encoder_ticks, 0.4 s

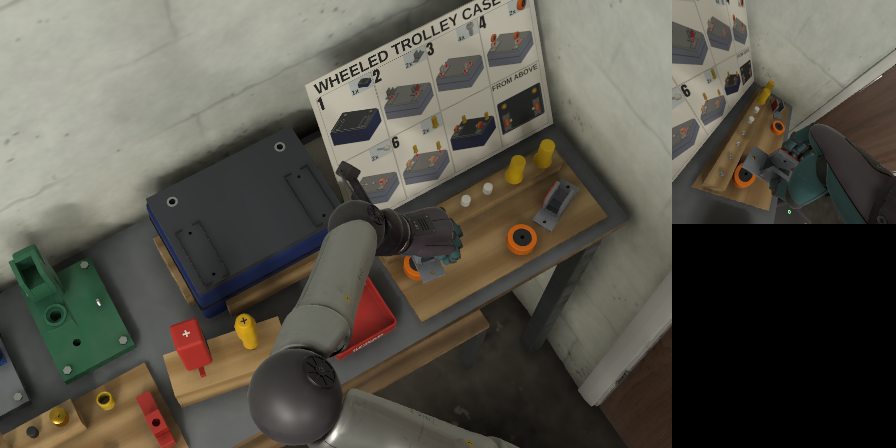R joints -63 59 -59 104 12 41 89, 509 40 914, 3 -4 -100, 22 -97 5, 31, tips 16 24 124, 21 69 126, 4 69 125, -12 64 122, -28 66 109. Torso joints 716. Base. Camera -82 262 2330, 42 -6 -91, -17 -99 -1
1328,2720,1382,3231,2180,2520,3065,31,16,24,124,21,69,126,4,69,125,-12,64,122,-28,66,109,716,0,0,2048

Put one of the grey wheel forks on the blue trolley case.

1318,2768,1383,3023,2165,2665,3101,16,17,43,118,20,56,122,4,62,123,-12,64,122,-27,65,109,716,0,0,2048
